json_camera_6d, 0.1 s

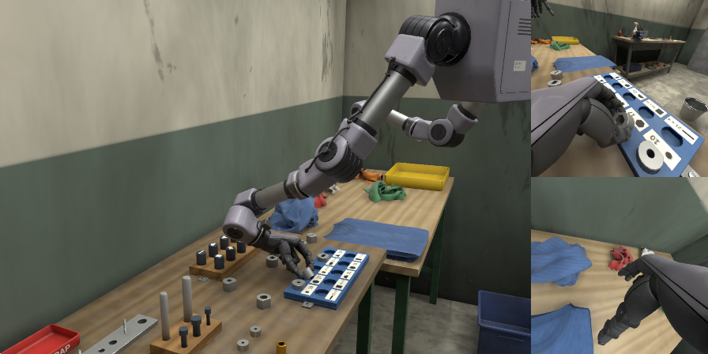R 322 -59 1825, 8 99 14, -37 -10 92, 96, tips 15 -12 123, 26 105 124, 5 106 125, -16 106 122, -40 102 103. L 106 254 1257, 52 83 -20, -66 24 -71, 27, tips 15 -25 124, 22 -65 125, 5 -69 125, -11 -41 62, -27 -37 56. Base. Camera 585, 0 -97 -24
{"right": {"position": [0.322, -0.059, 1.825], "rotation": [-0.926, 0.124, -0.356, -0.369, -0.100, 0.924], "gripper": 0.096, "thumb": [0.015, -0.012, 0.123], "index": [0.026, 0.105, 0.124], "middle": [0.005, 0.106, 0.125], "ring": [-0.016, 0.106, 0.122], "little": [-0.040, 0.102, 0.103]}, "left": {"position": [0.106, 0.254, 1.257], "rotation": [0.538, -0.502, -0.677, -0.665, 0.241, -0.707], "gripper": 0.027, "thumb": [0.015, -0.025, 0.124], "index": [0.022, -0.065, 0.125], "middle": [0.005, -0.069, 0.125], "ring": [-0.011, -0.041, 0.062], "little": [-0.027, -0.037, 0.056]}, "base": [0.000, 0.000, 0.000]}

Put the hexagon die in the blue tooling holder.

{"right": {"position": [0.322, -0.059, 1.825], "rotation": [-0.926, 0.124, -0.356, -0.369, -0.100, 0.924], "gripper": 0.096, "thumb": [0.015, -0.012, 0.123], "index": [0.026, 0.105, 0.124], "middle": [0.005, 0.106, 0.125], "ring": [-0.016, 0.106, 0.122], "little": [-0.040, 0.102, 0.103]}, "left": {"position": [0.106, 0.254, 1.257], "rotation": [0.539, -0.502, -0.677, -0.665, 0.240, -0.707], "gripper": 0.012, "thumb": [0.016, -0.039, 0.120], "index": [0.021, -0.057, 0.123], "middle": [0.005, -0.061, 0.122], "ring": [-0.011, -0.041, 0.058], "little": [-0.027, -0.037, 0.053]}, "base": [0.000, 0.000, 0.000]}
